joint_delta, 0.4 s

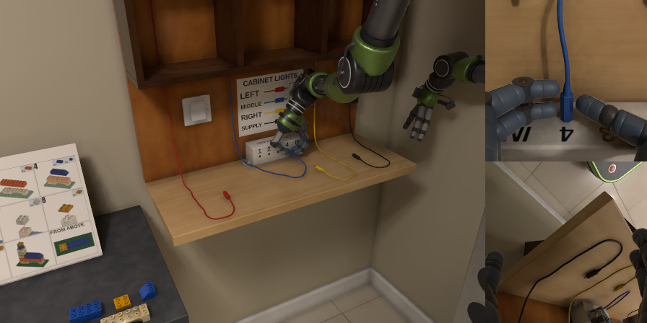R joints 2 -15 106 -4 -56 -140, 430 -187 80, 5 35 -94, -83 53 16, 126, tips 0 -75 146, 12 74 147, -12 74 147. L joints -12 19 57 -39 -86 -75, 556 192 24, -1 0 -100, 5 100 0, 15, tips 0 17 127, 12 -14 130, -12 -15 130. Torso joints 845. Base. Camera -463 768 590, 83 -33 -45, -39 -92 -4

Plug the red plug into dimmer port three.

R500499501500500500500 L492438609486498526504t500501502i500497500m500497500 B500500500
